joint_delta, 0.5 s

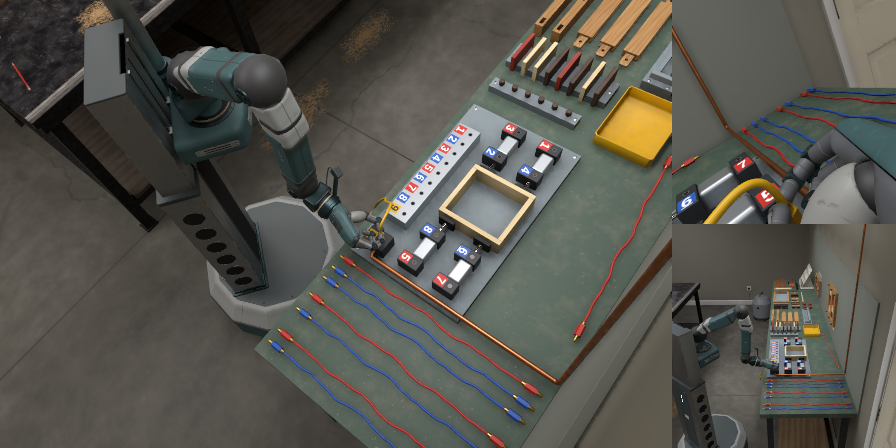R joints 54 55 131 -76 74, 397 -399 908, 88 -22 -43, -24 -97 0, 0, tips 19 36 105, 20 53 107, 6 44 69. Torso joints 695. Base. Camera 338 -1014 2100, -4 50 -87, 96 -22 -16

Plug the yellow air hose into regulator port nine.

R498522488496499501t501515492i503485491m500500496 T499 B500500500
